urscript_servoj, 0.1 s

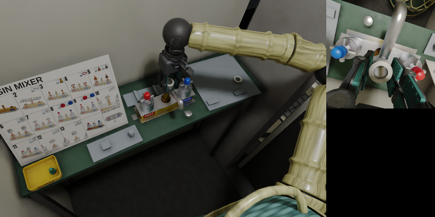R joints 123 38 78 108 -63 -90 -123, 651 -80 153, 0 0 -100, -18 98 0, 36. Torso joints 464. Base. Camera 147 155 832, 50 -22 -84, -29 -95 8
servoj([2.1499, 0.6581, 1.3584, 1.8815, -1.0948, -1.5782, -2.1485])
rq_move(173)
set_torso([0.464])
set_base([0.000, 0.000, 0.0000])

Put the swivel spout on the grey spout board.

servoj([2.1969, 0.6315, 1.3500, 1.8560, -1.0415, -1.5909, -1.9861])
rq_move(196)
set_base([0.000, 0.000, -0.0003])
